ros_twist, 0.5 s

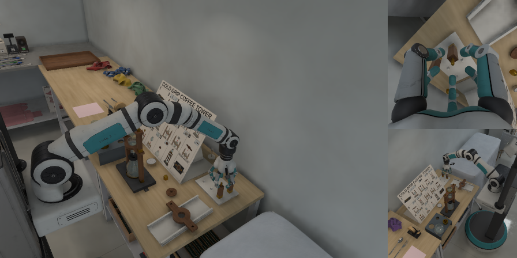R 729 -112 125, 0 0 -100, -1 100 0, 60, tips 0 -37 147, 36 -12 147, 22 31 146, -23 32 146, -36 -12 147. Base. Camera 35 -762 1012, 51 67 -54, 82 -57 6

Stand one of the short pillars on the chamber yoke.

twist: {linear: {x: 0.000, y: 0.000, z: -0.072}, angular: {x: 0.00, y: 0.00, z: 0.01}}
gripper: {position: 0.021}
thumb: {thumb_x: 0.000, thumb_y: 0.027, thumb_z: 0.000}
index: {index_x: -0.027, index_y: 0.009, index_z: 0.000}
middle: {middle_x: -0.019, middle_y: -0.028, middle_z: 0.001}
ring: {ring_x: 0.020, ring_y: -0.027, ring_z: 0.000}
little: {little_x: 0.027, little_y: 0.009, little_z: 0.000}
cmd_vel: {linear: {x: 0.000, y: 0.000}, angular: {z: 0.000}}
